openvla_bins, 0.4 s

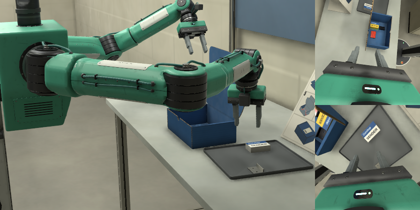R 285 54 1584, 10 90 42, 93 6 -35, 57. L 161 -218 1983, 23 91 -35, -95 13 -29, 50. Base. Camera 602, -3 -96 -27

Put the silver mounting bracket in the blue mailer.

131 152 87 125 74 113 132 128 128 128 128 128 128 116 128 128 128
